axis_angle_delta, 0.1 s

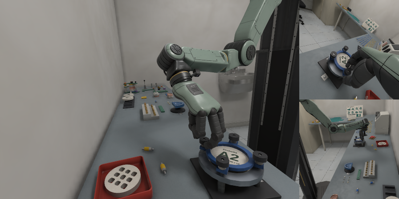R 636 102 98, -1 1 -100, 8 100 0, 32, tips 19 30 149, 31 82 150, 8 82 150, -13 48 79. Camera 929 355 317, -44 -86 -25, -88 48 -8

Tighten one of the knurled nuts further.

position: -0.1 0.1 -0.2; rotation: -0.64 -0.31 -0.70 0.4; gripper: 2.3; thumb: 0.0 0.5 0.0; index: 0.0 -0.5 0.0; middle: 0.0 -0.4 0.0; ring: 0.0 0.0 0.0
